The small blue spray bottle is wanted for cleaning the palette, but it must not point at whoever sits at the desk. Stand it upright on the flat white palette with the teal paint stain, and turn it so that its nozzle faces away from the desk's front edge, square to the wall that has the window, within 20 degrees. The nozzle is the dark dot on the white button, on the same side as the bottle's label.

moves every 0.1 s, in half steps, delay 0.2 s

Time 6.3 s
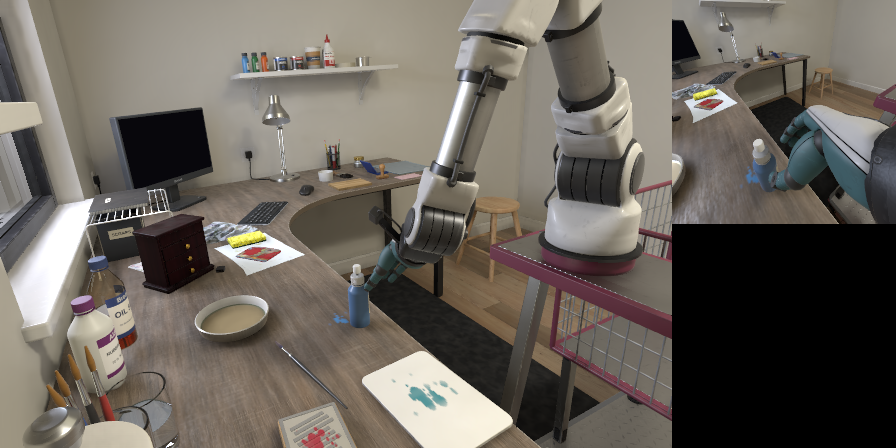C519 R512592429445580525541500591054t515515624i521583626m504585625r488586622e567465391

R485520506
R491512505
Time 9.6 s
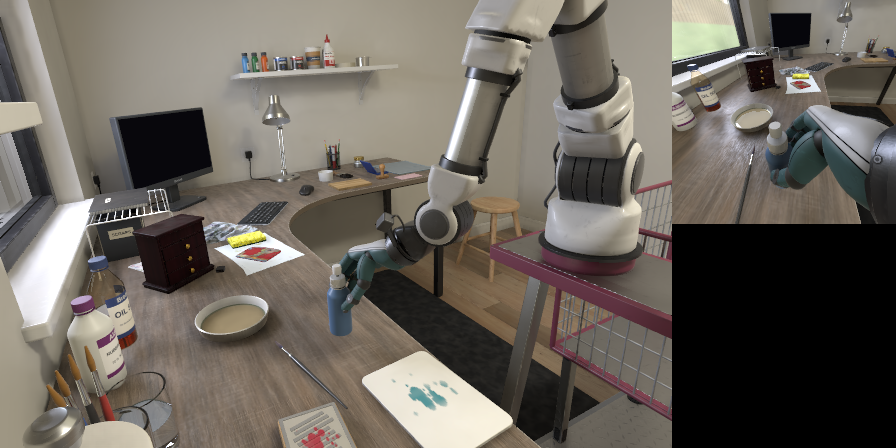C519 R496590408446580474456500590035t515521624i521571625m504571625r488565622e571461395

R507492464500448500500
R509492463500446500500
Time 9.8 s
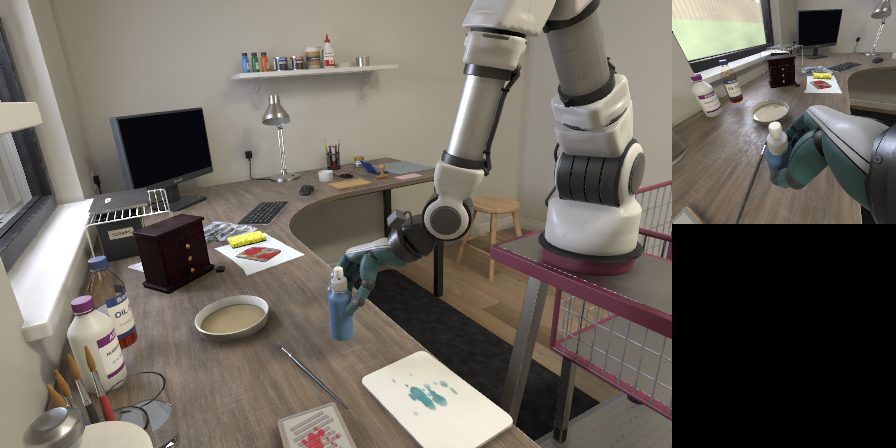C519 R497589405451580466443500582035t515521624i521571625m504571625r488565622e570460397

R513492465500446500500
R514492467498446501500
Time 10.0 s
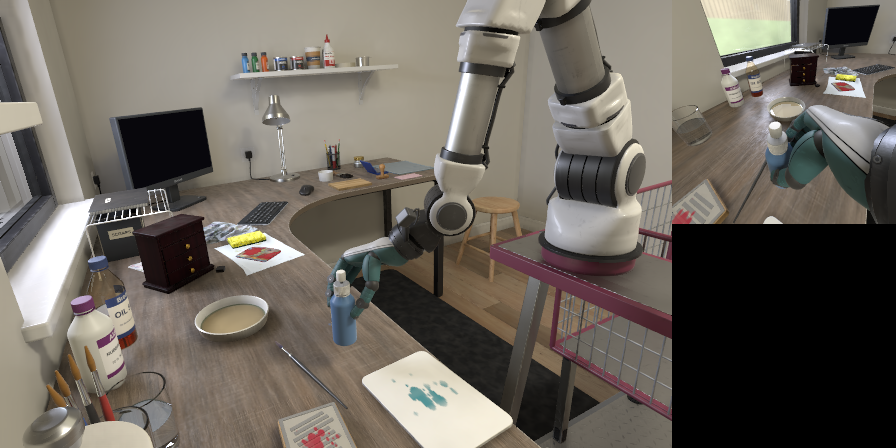C519 R498589399461581456425500566035t515521624i521571625m504571625r488565622e568458405

R514494467498448501500
R514496467500448500500t503517496i500489498
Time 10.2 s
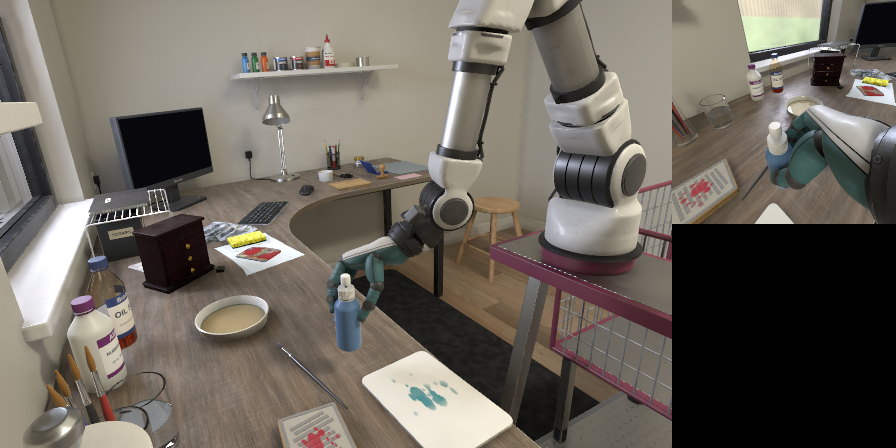C519 R500588396468581450416500554035t515521624i521571625m504571625r488565622e568457408

R515498466500446500500
R518498467500446500500
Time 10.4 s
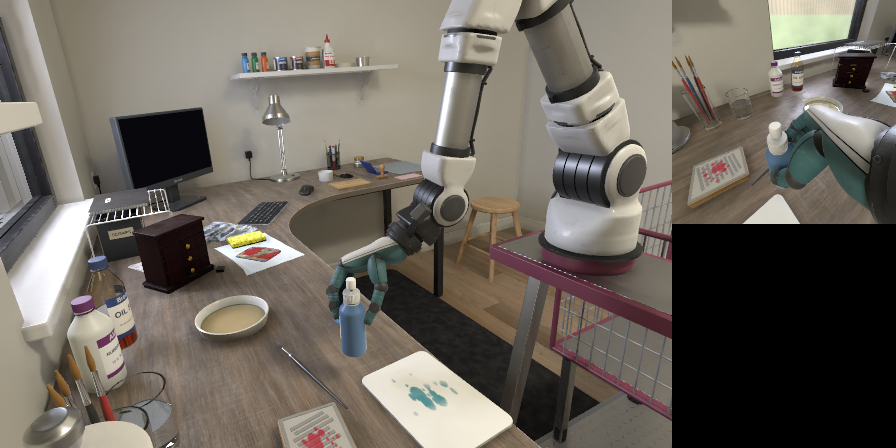C519 R502588391481581444405500532035t515521624i521571625m504571625r488565622e565457415

R521500468498446501500
R524500468498446501500
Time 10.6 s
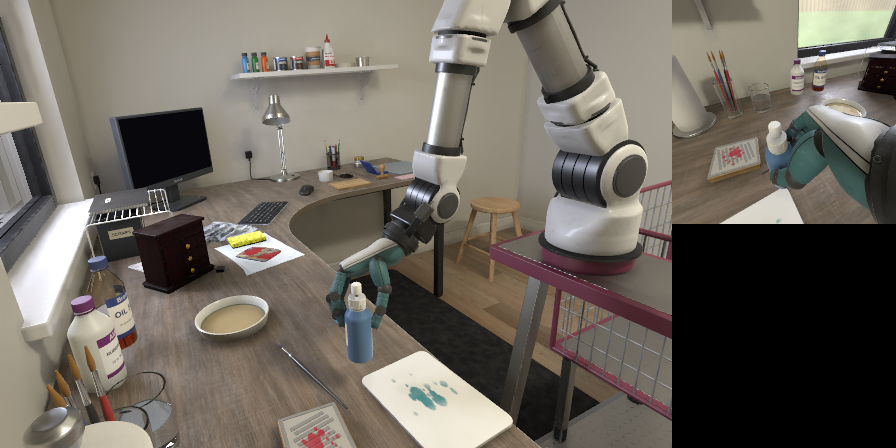C519 R504588387493581442401500512035t516521624i521572626m504571625r488565622e563457420

R527502471500446500500e476512527
R531504473500448500500
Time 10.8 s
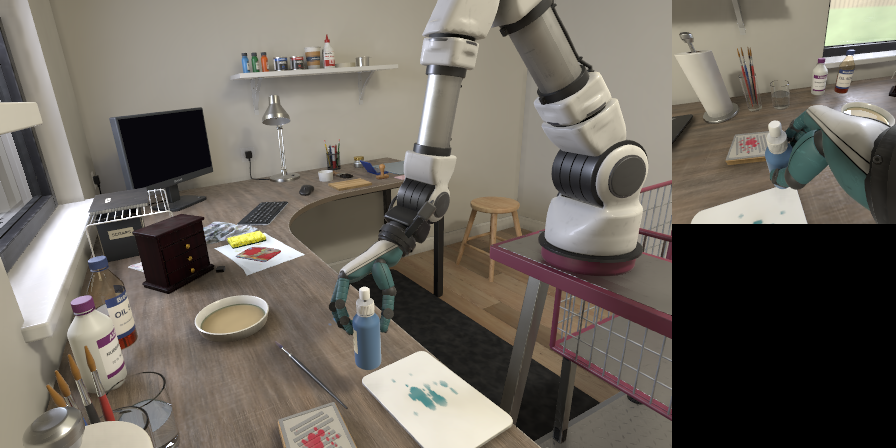C519 R507589384505581441400500491035t516521624i521572626m504571625r488565622e560458424

R535506473500448500500
R539506476500448500500
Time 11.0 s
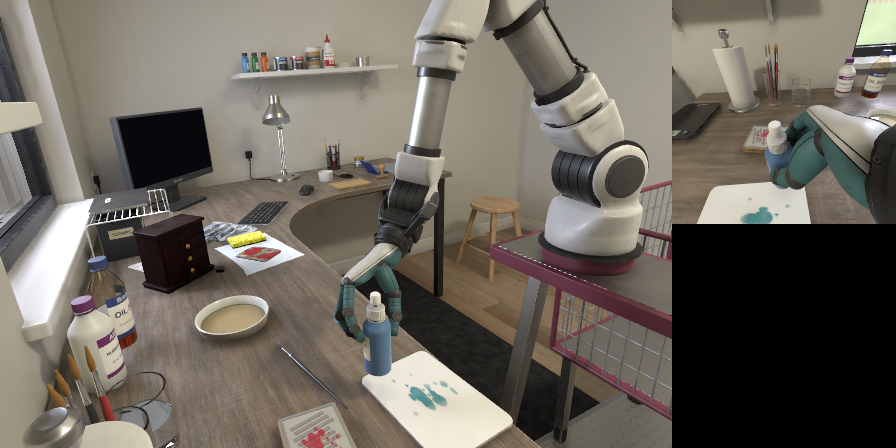C519 R511590381517581444404500472035t516521624i521572626m504571625r488565622e558460426

R545508482500448500500
R548512484498450501500t501516497
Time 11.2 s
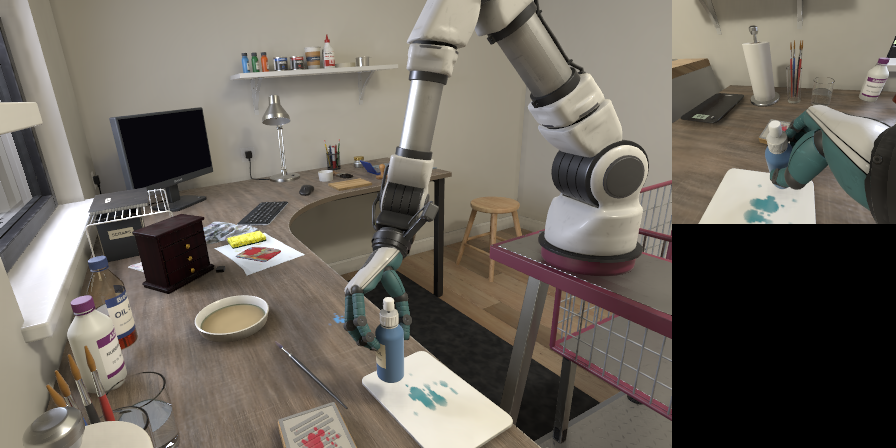C519 R514591379525581447409500458035t516521624i521572626m504571625r488565622e557460427

R545512491498458501500
R541510495500468500500
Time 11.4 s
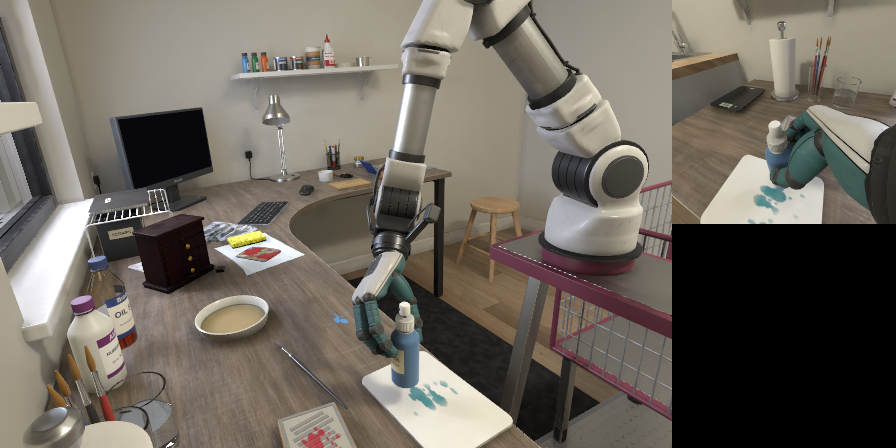C519 R521592377537581454422500437035t516521624i521572626m504571625r488565622e553463428

R530504497500478500500
R521502497500486500500
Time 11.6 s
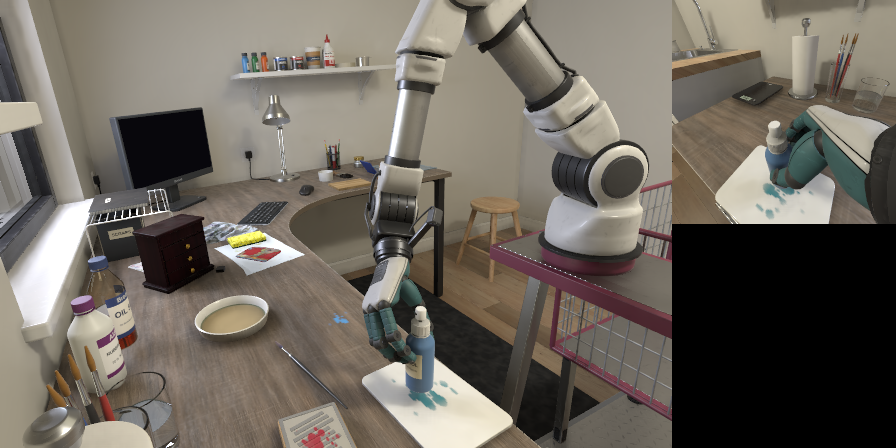C519 R526594377542581459431500428035t515521624i521572626m504571625r488565622e552464428

R511500499
hold
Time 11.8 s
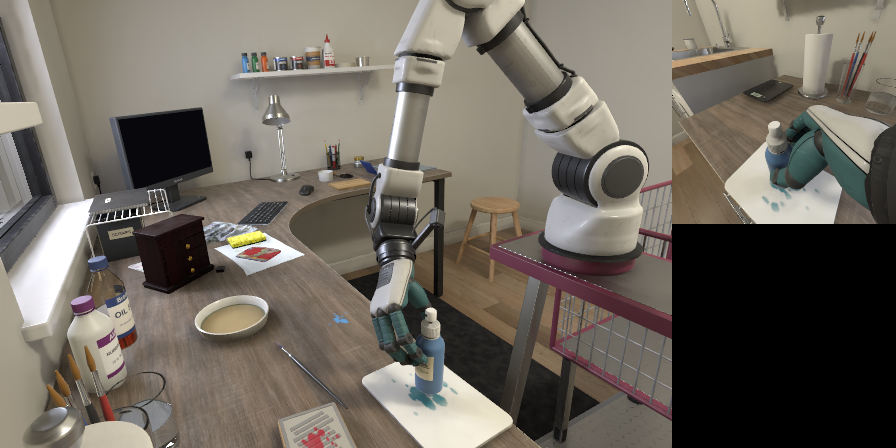C519 R528594376544581462434500425035t515521624i521572626m504571625r488565622e551465428

hold
R502506499
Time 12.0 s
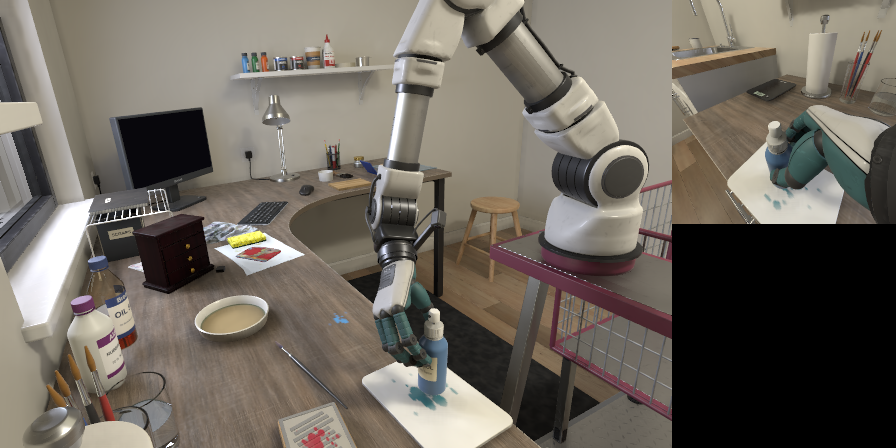C519 R528595376544581462435500424035t515521624i521572626m504571625r488565622e551465428

R503514498
R503518498
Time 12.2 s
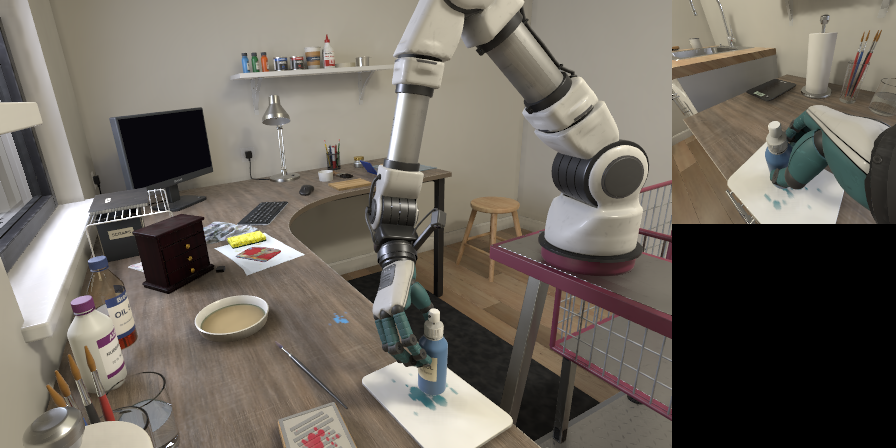C519 R528595376544581462435500424035t515521624i521572626m504571625r488565622e551465428

R502516499
R502512499
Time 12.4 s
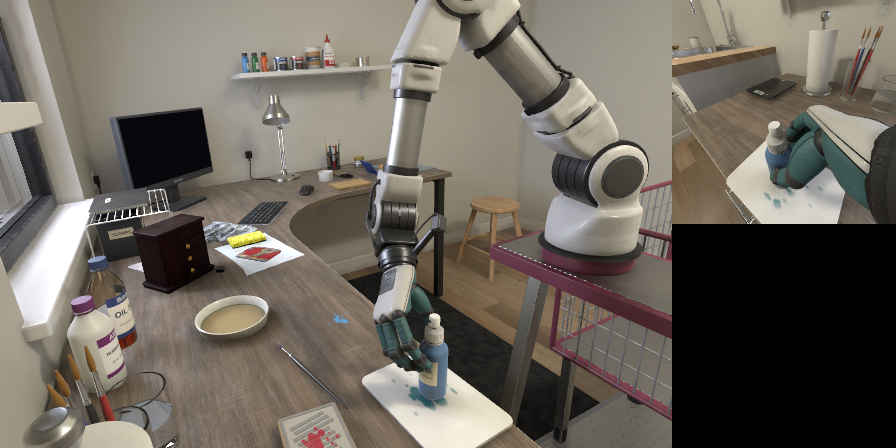C519 R529597376544581462435500424035t515521624i521572626m504571625r488565622e549466428

R502506499
hold
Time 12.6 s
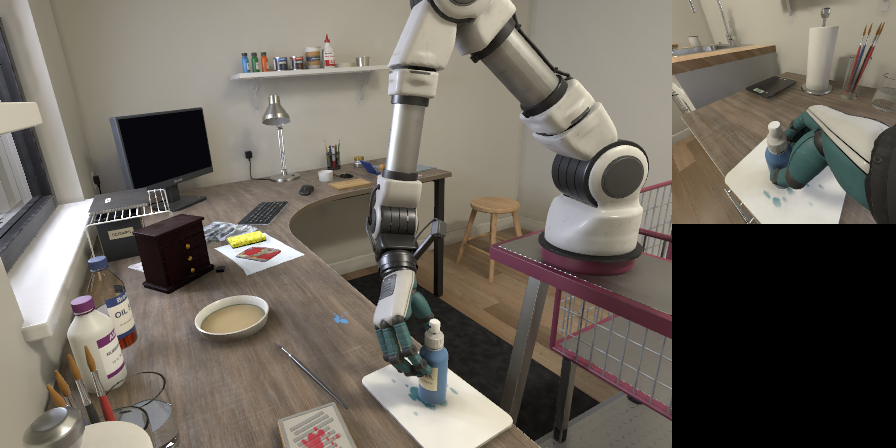C519 R529600376544581462435500424035t515521624i521572626m504571625r488565622e547469428

hold
hold
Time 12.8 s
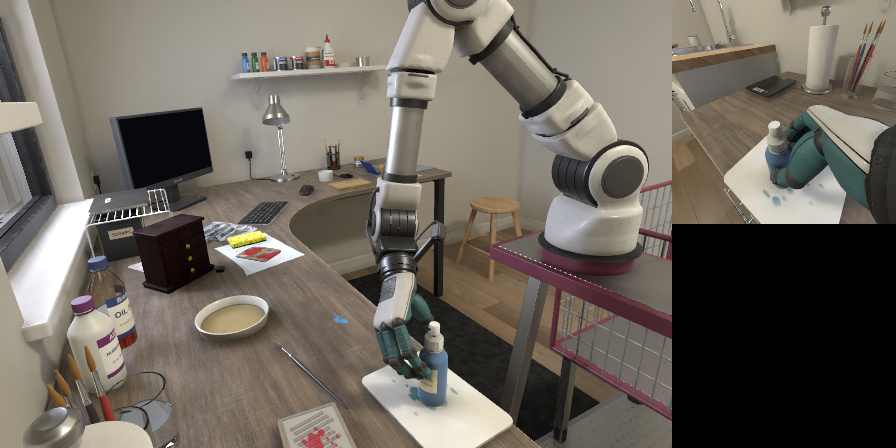C519 R528600376544581462435500424035t515521624i521572626m504571625r488565622e547469428

hold
R503498501t500513497i499491498m501496499
R503500501t500504500i500497500m500499500
Rt500499500i500501500m500501500r500501500
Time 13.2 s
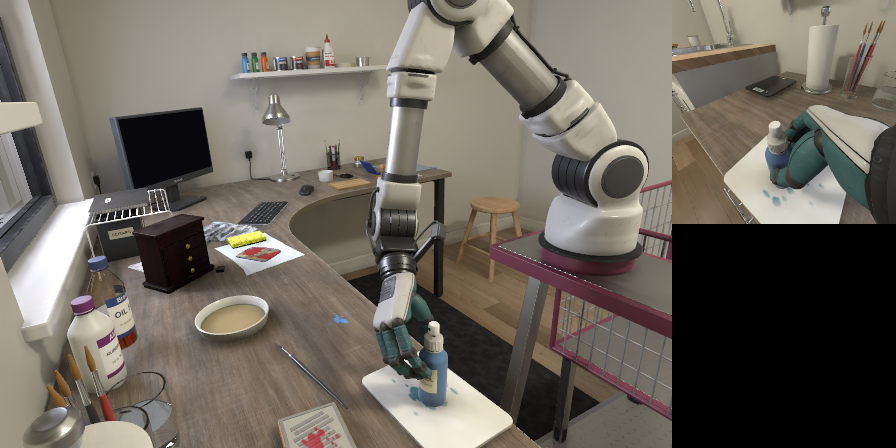C519 R528600376544581462435500424035t515521624i521572626m504571625r488565622e547469428

Rt500497500i500503500m500503500r500504500
R502498499t500495500i500505500m500505500r500506500
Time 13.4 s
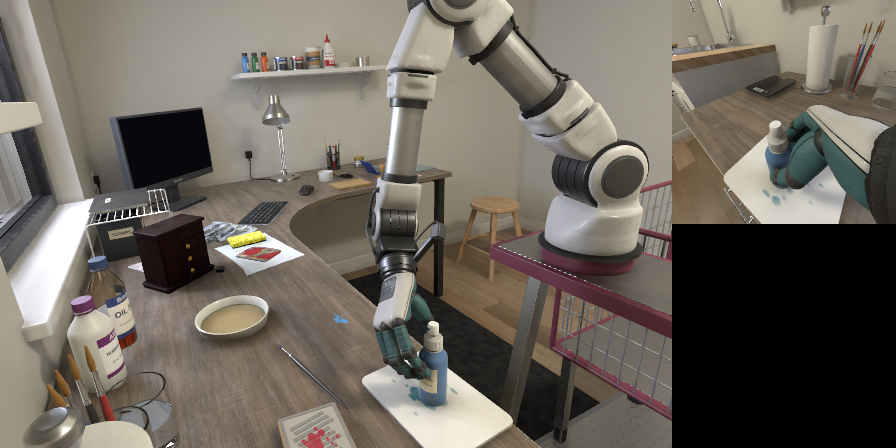C519 R528600376544581462435500424037t516520625i521572626m504571625r488565622e546469428

R502496499t500484500i500517500m500516500r500518500
R498490501t500481500i500520500m500520500r500525500
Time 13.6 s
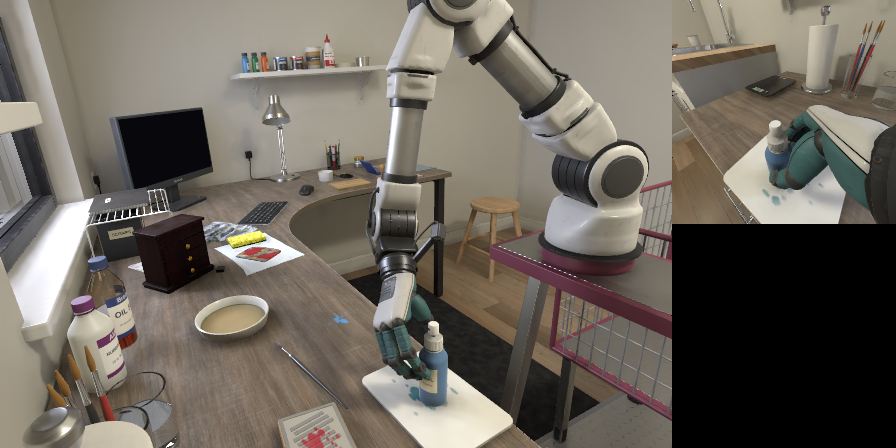C519 R528600376544581462435500424040t515519624i521574626m504573625r488567622e546469428

R494482506i500515500
R488468511t500493500r500512499
